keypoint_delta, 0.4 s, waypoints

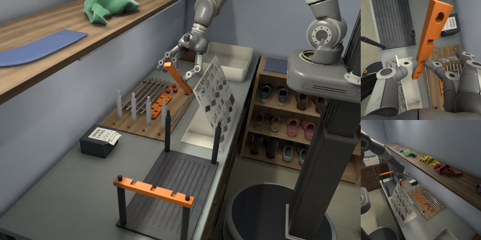R 34 517 1133, -31 88 -35, -85 -10 53, 14, tips 0 -20 174, 30 94 176, 0 17 178, -30 95 176. Base. Camera 820, 3 54 84, 100 -5 0

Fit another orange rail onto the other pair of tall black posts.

R508482462483503521502497492t500508497i500501500m500481491r500501500 B500500500
